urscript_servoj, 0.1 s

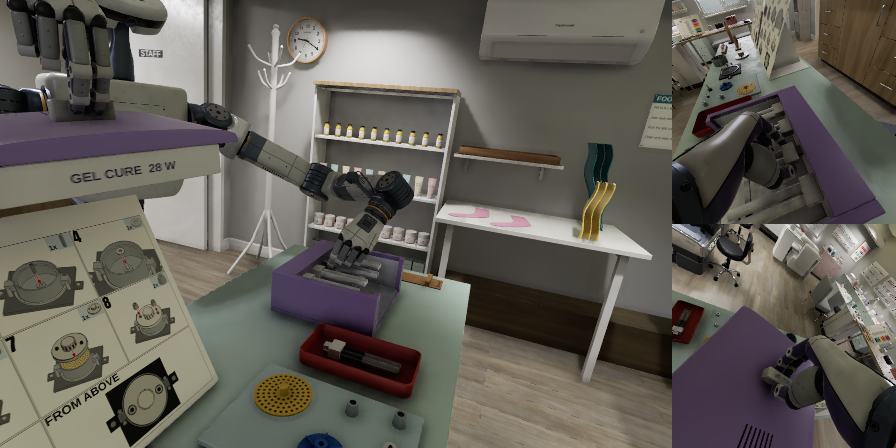R joints 101 38 -62 95 -109 102 -131, 584 -180 1191, 0 0 -100, 100 1 0, 12, tips 16 31 124, 24 58 125, 5 59 125, -10 43 56, -22 42 51. L joints 48 51 -38 76 105 -92 -42, 517 304 877, -38 -17 -91, -41 91 0, 14, tips 15 -27 124, 15 -68 125, 6 -44 72, -10 -40 64, -21 -39 57. Torso joints 644. Base. Camera 1086 -281 1199, -68 69 -27, 69 72 9
servoj([1.7608, 0.6679, -1.0815, 1.6533, -1.9105, 1.7777, -2.2898]) # right
rq_move(223) # right
set_thumb([0.016, 0.031, 0.124]) # right
set_index([0.024, 0.058, 0.125]) # right
set_middle([0.005, 0.059, 0.125]) # right
set_ring([-0.010, 0.043, 0.056]) # right
set_little([-0.022, 0.042, 0.051]) # right
servoj([0.8332, 0.8898, -0.6555, 1.3303, 1.8255, -1.6134, -0.7307]) # left
rq_move(217) # left
set_thumb([0.015, -0.027, 0.124]) # left
set_index([0.015, -0.068, 0.125]) # left
set_middle([0.006, -0.044, 0.072]) # left
set_ring([-0.010, -0.040, 0.064]) # left
set_little([-0.021, -0.039, 0.057]) # left
set_torso([0.644])
set_base([0.000, 0.000, 0.0000])

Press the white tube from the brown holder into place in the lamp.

servoj([1.7620, 0.6678, -1.0808, 1.6537, -1.9099, 1.7788, -2.2896]) # right
rq_move(254) # right
set_thumb([0.020, 0.059, 0.113]) # right
set_index([0.021, 0.042, 0.118]) # right
set_middle([0.005, 0.049, 0.120]) # right
set_ring([-0.011, 0.043, 0.056]) # right
servoj([0.8326, 0.8908, -0.6550, 1.3321, 1.8260, -1.6130, -0.7300]) # left
rq_move(255) # left
set_thumb([0.017, -0.048, 0.118]) # left
set_index([0.018, -0.046, 0.118]) # left
set_middle([0.006, -0.044, 0.069]) # left
set_ring([-0.010, -0.040, 0.061]) # left
set_little([-0.020, -0.039, 0.055]) # left
